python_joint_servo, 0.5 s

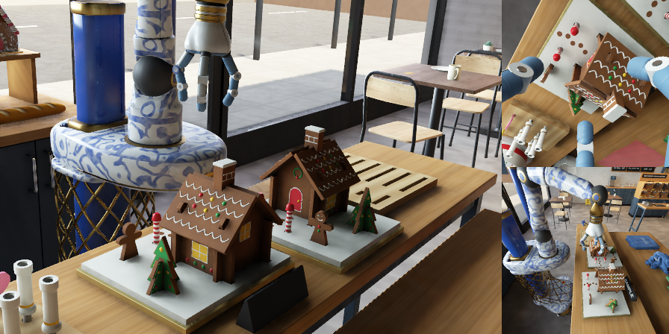R joints 67 5 42 102 -7 73 -30, 399 -186 307, 0 -6 -100, 99 13 -1, 83, tips 0 -50 147, 43 25 147, -43 25 147. Torso joints 578. Base. Camera 1173 -1031 573, -58 75 -33, 78 62 6
arm.servo_j([1.162, 0.092, 0.741, 1.779, -0.120, 1.277, -0.520])
arm.gripper.move(0.083)
arm.move_thumb(0.000, -0.050, 0.147)
arm.move_index(0.043, 0.025, 0.147)
arm.move_middle(-0.043, 0.025, 0.147)
torso.move(0.578)
base.move(0.000, 0.000, 0.000)

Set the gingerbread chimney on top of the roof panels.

finish()
